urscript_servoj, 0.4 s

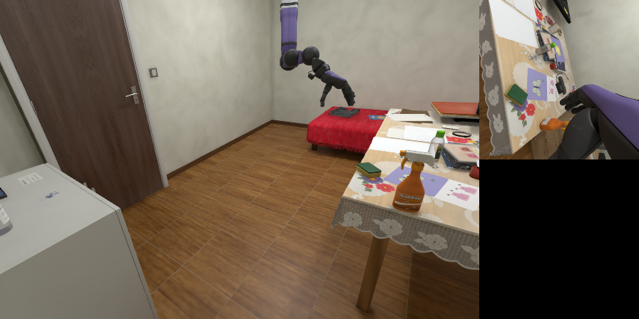R joints 62 17 88 -74 -52 -22, 399 -345 329, 21 -41 -89, 88 48 -2, 93, tips 15 -10 122, 21 103 119, 4 105 123, -13 105 119, -28 102 98. Torso joints 543. Base. Camera 661 -1385 562, -55 71 -43, 81 59 -6
servoj([1.0754, 0.2892, 1.5277, -1.2861, -0.9058, -0.3755])
rq_move(0)
set_thumb([0.015, -0.010, 0.122])
set_index([0.021, 0.103, 0.119])
set_middle([0.004, 0.105, 0.123])
set_ring([-0.013, 0.105, 0.119])
set_little([-0.028, 0.102, 0.098])
set_torso([0.543])
set_base([0.000, 0.000, 0.0000])

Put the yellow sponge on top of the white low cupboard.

servoj([0.8938, 0.2972, 1.6407, -1.2335, -0.8900, -0.4211])
